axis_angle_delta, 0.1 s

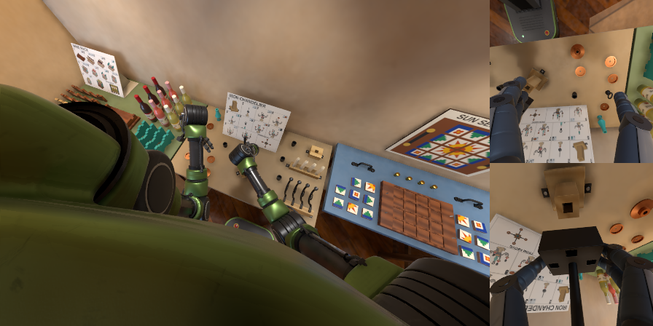R 499 194 1018, 32 34 -89, -71 71 2, 66, tips 0 -41 145, 12 42 147, -12 42 147. L 404 404 1142, -1 -4 -100, 21 98 -4, 126, tips 0 75 145, 12 -74 147, -12 -74 147. Base. Camera 92 30 1827, 39 16 -91, 38 -92 0

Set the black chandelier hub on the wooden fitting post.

right position: -0.2 -0.4 -0.5; rotation: 0.94 -0.33 -0.12 0.2; gripper: 5.1; thumb: 0.0 2.6 -0.6; index: 0.0 -2.3 -0.3; middle: 0.0 -2.3 -0.3
left position: -0.1 -0.3 0.2; rotation: 0.93 -0.37 -0.06 0.2
base: 0.0 0.0 0.0
